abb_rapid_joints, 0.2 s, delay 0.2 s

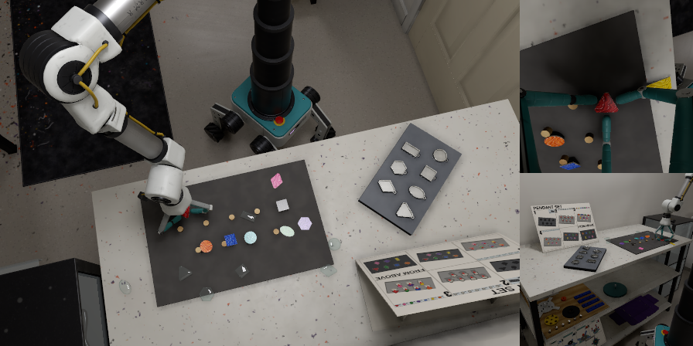R joints -5 94 -66 106 59 -23 -64, 187 -602 -15, 0 1 -100, -14 99 0, 36, tips 0 -24 167, 21 13 168, -21 13 167. Torso joints 531. Base. Camera 544 -661 1242, -21 22 -95, 74 67 -1
MoveAbsJ [-5.0,93.5,-65.6,105.6,59.4,-22.5,-64.0], vmax, fine, tool0;
g_MoveTo 35.8;
Set_thumb [0.0,-23.8,166.8];
Set_index [21.0,12.5,167.6];
Set_middle [-21.2,12.6,167.4];
Set_torso [531.0];
Set_base [0.0,0.0,0.0];

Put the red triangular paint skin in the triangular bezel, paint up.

MoveAbsJ [-5.0,93.2,-65.6,105.3,59.3,-22.6,-63.5], vmax, fine, tool0;
g_MoveTo 23.7;
Set_thumb [0.0,-17.7,167.0];
Set_index [15.0,8.8,166.6];
Set_middle [-14.8,8.9,166.5];
Set_base [0.0,0.2,0.0];
